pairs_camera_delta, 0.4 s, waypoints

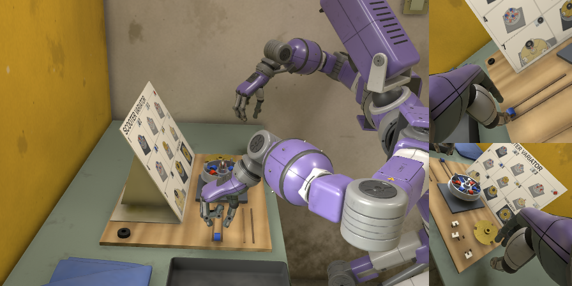R 113 -88 1468, -2 91 40, -88 18 -45, 29, tips 15 25 124, 23 69 126, 6 69 125, -10 40 66. L 8 183 1061, -2 91 41, 100 4 -5, 11, tips 15 -28 124, 15 -65 125, 6 -44 74, -10 -41 66. Base. Camera 657, 2 -92 -40

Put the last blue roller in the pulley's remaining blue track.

R: position x=+0 y=+0 z=+0 thumb thumb_x=+0 thumb_y=+0 thumb_z=+0 middle middle_x=+0 middle_y=+0 middle_z=+0 ring ring_x=+0 ring_y=+1 ring_z=+0 | L: position x=-1 y=+1 z=+1 rotation rx=-0.1 ry=-1.1 rz=-0.2 grip=-1 thumb thumb_x=+0 thumb_y=+0 thumb_z=+0 index index_x=+0 index_y=+0 index_z=+0 middle middle_x=+0 middle_y=+0 middle_z=+0 ring ring_x=+0 ring_y=+0 ring_z=+0 | base forward=+0 left=+0 turn_left=+0.0
